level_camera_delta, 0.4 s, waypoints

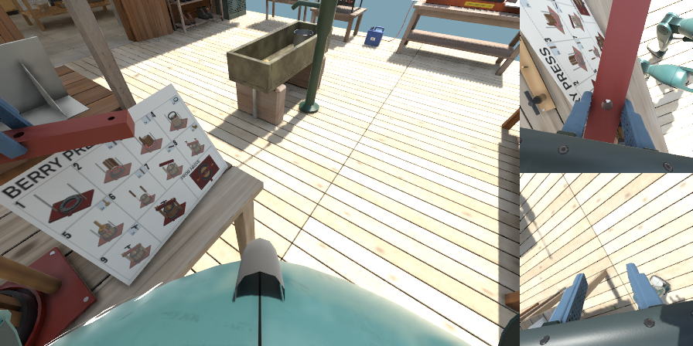R 460 238 229, 0 94 35, 57 28 -77, 52. L -340 192 237, 19 98 7, 34 0 -94, 38. Base. Head 0 49. Camera 543, 0 75 66, 100 0 0

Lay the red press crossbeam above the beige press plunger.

R500500500 L499498499500500499462 B515515596
